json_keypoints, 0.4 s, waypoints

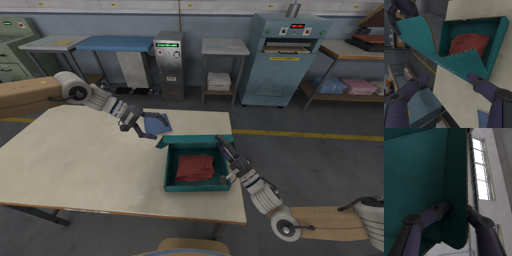R 446 -71 269, 77 60 24, -30 -1 95, 0, tips 0 -5 144, 0 11 146. L 487 159 258, 5 -75 -66, -24 64 -73, 62, tips 0 40 146, 0 -39 147. Base. Camera 98 5 676, 70 4 -71, 6 -100 0
{"right": {"points": [353.7, -142.0, 240.2, 448.6, -70.5, 259.8, 442.6, -70.6, 278.9], "thumb": [0.0, -5.0, 144.4], "index": [0.0, 11.2, 145.7]}, "left": {"points": [480.9, 248.1, 337.5, 477.1, 184.7, 227.8, 496.5, 132.5, 287.8], "thumb": [0.0, 39.8, 145.8], "index": [0.0, -38.6, 146.9]}, "base": [0.0, 0.0, 0.000]}

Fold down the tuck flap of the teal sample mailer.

{"right": {"points": [355.6, -141.8, 250.2, 450.0, -70.0, 271.0, 443.8, -70.2, 290.0], "thumb": [0.0, 12.3, 134.7], "index": [0.0, -26.6, 119.7]}, "left": {"points": [488.2, 249.9, 339.7, 482.4, 186.2, 230.2, 504.3, 134.5, 289.8], "thumb": [0.0, 40.2, 145.8], "index": [0.0, -38.4, 146.4]}, "base": [-0.1, -0.2, 0.000]}
